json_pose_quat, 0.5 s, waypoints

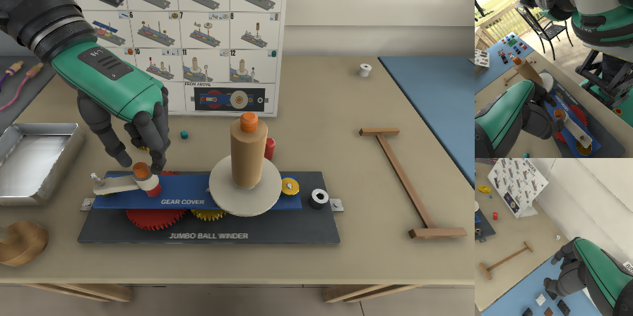R 417 -456 305, -4 9 -99, 90 43 0, 17, tips 14 24 125, 15 69 126, 6 44 74, -10 40 66, -21 39 59. L 391 127 122, -20 5 -98, 26 97 0, 16, tips 14 -25 124, 15 -69 126, 6 -43 72, -10 -40 62, -21 -38 56. Base. Head 0 34. Camera 219 0 354, 61 0 -79, 0 -100 0
{"right": {"position": [0.417, -0.456, 0.305], "rotation": [0.043, -0.531, -0.846, -0.028], "gripper": 0.017, "thumb": [0.014, 0.024, 0.125], "index": [0.015, 0.069, 0.126], "middle": [0.006, 0.044, 0.074], "ring": [-0.010, 0.040, 0.066], "little": [-0.021, 0.039, 0.059]}, "left": {"position": [0.391, 0.127, 0.122], "rotation": [0.104, -0.130, -0.986, -0.014], "gripper": 0.016, "thumb": [0.014, -0.025, 0.124], "index": [0.015, -0.069, 0.126], "middle": [0.006, -0.043, 0.072], "ring": [-0.010, -0.040, 0.062], "little": [-0.021, -0.038, 0.056]}, "base": [0.000, 0.000, 0.000], "head": [0.001, 0.601]}

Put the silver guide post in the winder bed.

{"right": {"position": [0.417, -0.456, 0.304], "rotation": [0.040, -0.525, -0.850, -0.027], "thumb": [0.015, 0.024, 0.125], "index": [0.014, 0.068, 0.126], "middle": [0.006, 0.044, 0.075]}, "left": {"position": [0.386, 0.147, 0.147], "rotation": [0.113, -0.097, -0.989, -0.012], "thumb": [0.015, -0.025, 0.125], "middle": [0.006, -0.043, 0.074], "ring": [-0.009, -0.040, 0.066], "little": [-0.021, -0.039, 0.059]}, "base": [0.000, 0.000, -0.001]}
